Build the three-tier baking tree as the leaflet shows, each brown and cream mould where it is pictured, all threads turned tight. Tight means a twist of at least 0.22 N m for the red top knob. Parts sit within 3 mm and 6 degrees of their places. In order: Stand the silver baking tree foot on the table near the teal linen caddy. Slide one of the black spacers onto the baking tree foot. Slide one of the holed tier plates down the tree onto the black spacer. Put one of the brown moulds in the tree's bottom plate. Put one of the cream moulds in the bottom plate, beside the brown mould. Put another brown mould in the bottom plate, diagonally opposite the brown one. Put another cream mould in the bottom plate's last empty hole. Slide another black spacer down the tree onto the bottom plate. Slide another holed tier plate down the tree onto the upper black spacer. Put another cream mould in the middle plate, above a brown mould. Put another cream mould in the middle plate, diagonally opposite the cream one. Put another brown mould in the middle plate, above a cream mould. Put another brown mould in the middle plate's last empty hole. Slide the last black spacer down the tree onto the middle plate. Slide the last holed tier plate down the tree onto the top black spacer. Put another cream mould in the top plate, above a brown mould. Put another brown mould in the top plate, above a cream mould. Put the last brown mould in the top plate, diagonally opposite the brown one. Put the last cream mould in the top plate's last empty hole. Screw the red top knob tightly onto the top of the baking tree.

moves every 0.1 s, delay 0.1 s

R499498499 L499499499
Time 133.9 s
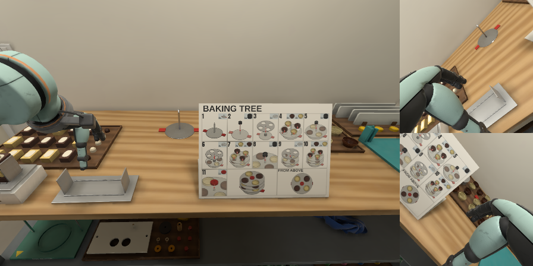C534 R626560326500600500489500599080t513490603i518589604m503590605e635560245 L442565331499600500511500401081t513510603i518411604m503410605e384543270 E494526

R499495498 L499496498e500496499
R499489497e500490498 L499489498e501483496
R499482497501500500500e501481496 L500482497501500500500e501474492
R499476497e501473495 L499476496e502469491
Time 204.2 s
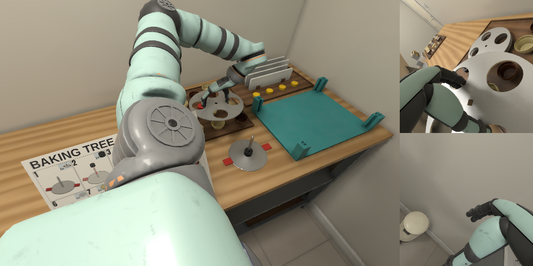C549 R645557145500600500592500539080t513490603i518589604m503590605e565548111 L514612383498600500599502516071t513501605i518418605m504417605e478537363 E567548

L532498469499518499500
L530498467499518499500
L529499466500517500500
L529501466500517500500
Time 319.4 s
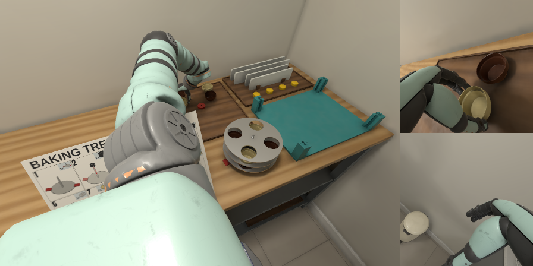C549 R645556145500600500592500539080t513490603i518589604m503590605e565547111 L475640424500600500597500475052t513494604i518429605m503429605e473551363 E567548

L518465476500502500500
L526471467499503500500
L530478462499503500500
L532483461499503500500
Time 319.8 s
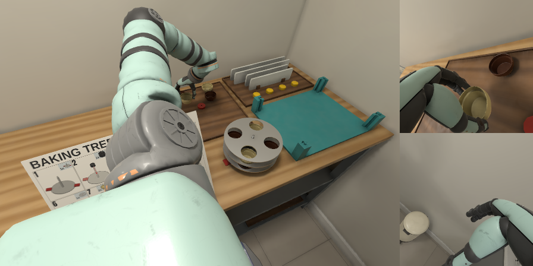C549 R645556145500600500592500539080t513490603i518589604m503590605e565547111 L483626414500600501596500472052t513494604i518430605m503429605e467539361 E567548

L533486460499503500500
L533487460499504500500
L533488460499504500500
L533488459499503500500
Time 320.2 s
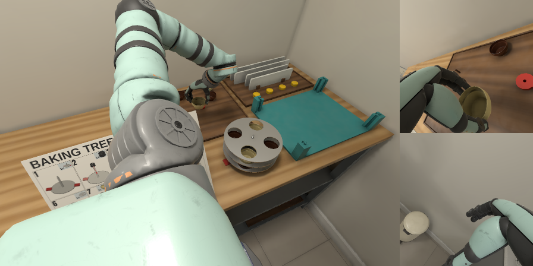C549 R645556145500600500592500539080t513490603i518589604m503590605e565547111 L497620397500600501594500467052t513494604i518430605m503429605e466534360 E567548

L534488459499503500500
L534488459499504500500
L533489459499504500500e522502504
L533491459499503500500
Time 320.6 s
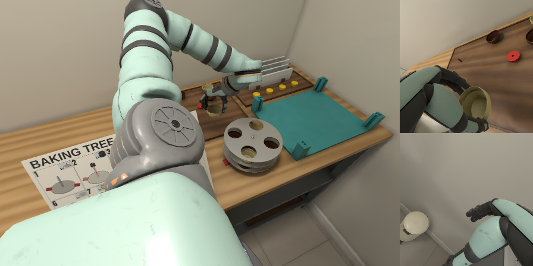C549 R645556145500600500592500539080t513490603i518589604m503590605e565547111 L512615380500600501592500462052t513494604i518430605m503429605e471535361 E567548

L531495462500503500500
L526501468500503500500
L517506479499502500500
L507508490
